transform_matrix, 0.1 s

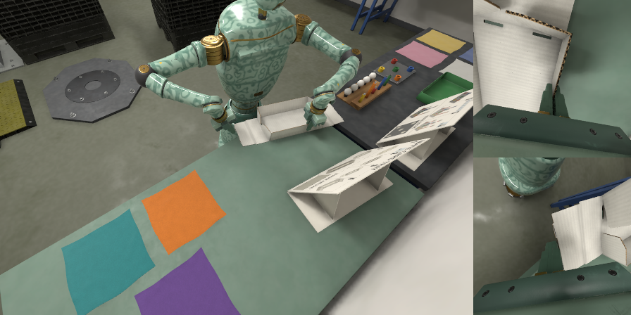R 364 -267 21, 6 42 -90, 15 89 43, 0. L 522 69 37, -6 1 -100, 99 -16 -6, 2. Base. Camera 1005 -571 818, -51 26 -82, 45 89 0
right matrix: -0.986 0.151 0.065 0.364 0.164 0.891 0.423 -0.267 0.006 0.428 -0.904 0.021; gripper: 0.000
left matrix: 0.159 0.986 -0.055 0.522 0.987 -0.159 0.008 0.069 -0.001 -0.056 -0.998 0.037; gripper: 0.002
base: 0.000 0.000 0.000

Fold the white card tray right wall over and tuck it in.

right matrix: -0.987 0.150 0.059 0.366 0.160 0.893 0.420 -0.267 0.011 0.424 -0.906 0.006
left matrix: 0.159 0.986 -0.055 0.522 0.987 -0.159 0.011 0.070 0.002 -0.056 -0.998 0.032; gripper: 0.000
